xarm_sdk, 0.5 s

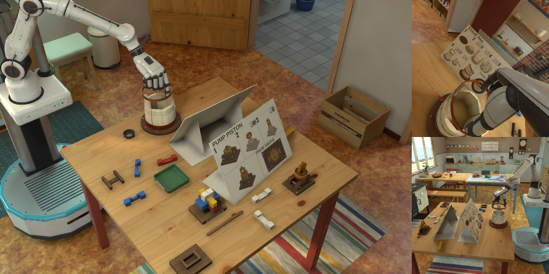R 533 487 217, 2 -1 -100, 97 26 1, 72, tips 22 3 178, 22 131 179, 9 62 105, -14 57 94, -30 55 85. Base. Camera 2011 -389 1464, -58 46 -68, 62 78 0
arm.set_servo_cartesian([533.3, 486.5, 217.5, 179.2, 0.9, 105.0])
arm.set_gripper_position(448)
arm.move_thumb(22.4, 3.3, 178.0)
arm.move_index(22.2, 131.1, 178.9)
arm.move_middle(8.7, 61.6, 105.5)
arm.move_ring(-13.7, 56.9, 94.3)
arm.move_little(-30.4, 55.4, 84.9)
base.move(0.0, 0.0, 0.0)

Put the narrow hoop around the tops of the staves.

arm.set_servo_cartesian([533.9, 490.5, 215.5, 178.8, 0.6, 105.0])
arm.set_gripper_position(761)
arm.move_thumb(23.7, -30.5, 168.6)
arm.move_index(22.2, 163.4, 168.9)
arm.move_middle(8.7, 62.1, 105.4)
arm.move_ring(-13.8, 56.9, 94.3)
arm.move_little(-29.9, 55.5, 84.5)
